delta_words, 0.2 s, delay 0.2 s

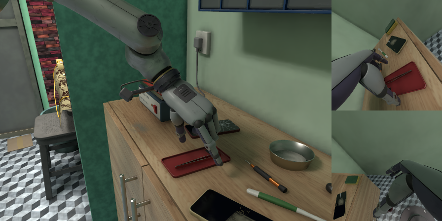R -162 91 100, 50 77 39, 23 31 -92, 106, tips 16 -12 136, 28 115 137, 6 116 138, -18 116 134. L 73 292 474, 29 94 15, -62 7 78, 68, tips 17 10 136, 28 -112 138, 5 -36 98, -11 -31 88. Camera 337, -1 39 92, 100 2 0

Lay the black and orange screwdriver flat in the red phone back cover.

R right 0 L right 7 up 3 near 3 tipright 1 close 4t500492501i500504501m500500499r500501499
